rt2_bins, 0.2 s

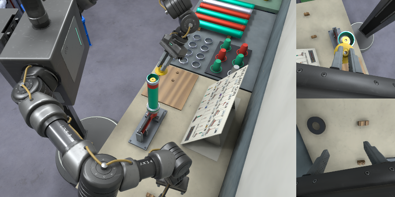R 528 -439 143, -1 0 -100, -96 28 1, 85. L 485 -10 380, -47 -33 -82, -57 82 0, 14. Base. Camera 472 -694 1109, -4 58 -82, 100 4 -2

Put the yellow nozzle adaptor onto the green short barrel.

0 133 92 107 128 129 139 58 128 128 128 128 128 128 234 128 128 128
